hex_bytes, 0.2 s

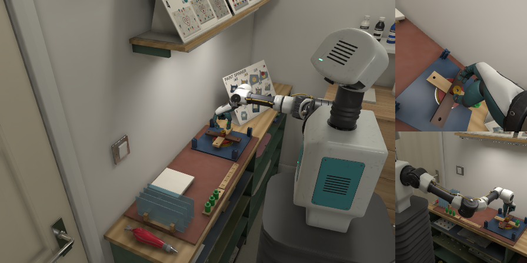R 121 848 1376, 5 100 -6, -93 6 36, 37, tips 15 21 124, 24 73 126, 6 72 125, -10 40 66, -21 39 60. Base. Camera 970, -1 54 84, 100 1 0

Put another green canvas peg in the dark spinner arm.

A4E81383C8728237319D5800800800800800800800800800800800800800800800800800800
